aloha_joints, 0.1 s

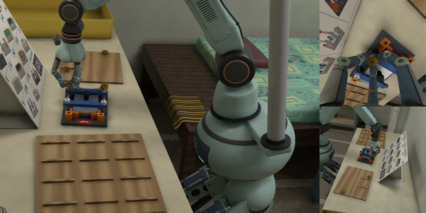R joints 15 18 99 3 51 167, 462 -124 69, 1 -1 -100, -100 6 -1, 23, tips 0 -20 147, 16 10 146, -16 10 147. Torso joints 152. Base. Camera 607 1414 837, -25 -85 -47, -97 23 11
[0.258, 0.322, 1.726, 0.061, 0.892, 2.915, 0.16, 0.000, -0.020, 0.147, 0.016, 0.010, 0.146, -0.016, 0.010, 0.147, 0.152, 0.000, 0.000, 0.000]

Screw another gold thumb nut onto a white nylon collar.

[0.258, 0.322, 1.725, 0.060, 0.893, 2.916, 0.22, 0.000, -0.025, 0.147, 0.021, 0.013, 0.146, -0.021, 0.012, 0.147, 0.152, 0.000, 0.000, 0.000]
